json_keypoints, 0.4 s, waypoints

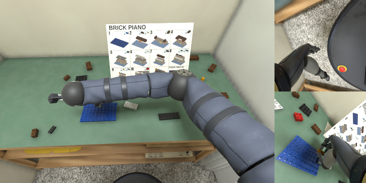R 466 138 849, 0 -20 -98, 100 -2 1, 4, tips 18 33 106, 18 60 108, 6 44 65, -10 42 58, -22 41 52. L 33 271 345, -72 -21 -66, -53 -44 72, 96, tips 15 12 123, 21 -106 124, 4 -106 125, -13 -107 122, -28 -104 102. Base. Head -2 51. Camera 126 -2 1329, 64 -3 -77, -4 -100 0
{"right": {"points": [466.0, 161.9, 966.9, 454.4, 138.7, 849.1, 478.2, 138.3, 849.3], "thumb": [17.8, 33.1, 106.2], "index": [18.1, 59.5, 107.8], "middle": [6.3, 44.3, 65.0], "ring": [-9.9, 42.2, 57.8], "little": [-21.9, 41.0, 52.2]}, "left": {"points": [119.7, 295.2, 423.9, 2.1, 244.7, 386.5, 63.9, 296.3, 302.9], "thumb": [15.1, 12.0, 123.1], "index": [21.1, -105.7, 124.2], "middle": [4.0, -106.2, 125.3], "ring": [-12.5, -106.9, 121.5], "little": [-28.1, -104.4, 102.2]}, "base": [0.0, 0.0, 0.000], "head": [-0.041, 0.882]}

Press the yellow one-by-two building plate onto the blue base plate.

{"right": {"points": [449.1, 185.2, 936.6, 439.7, 163.1, 818.6, 459.7, 163.1, 818.7], "thumb": [17.7, 35.4, 104.5], "index": [19.1, 55.7, 106.2], "middle": [6.3, 44.4, 65.5], "ring": [-10.0, 42.6, 58.1], "little": [-20.9, 41.0, 53.2]}, "left": {"points": [119.5, 295.1, 424.1, 2.0, 244.6, 386.7, 63.7, 296.2, 303.1]}}
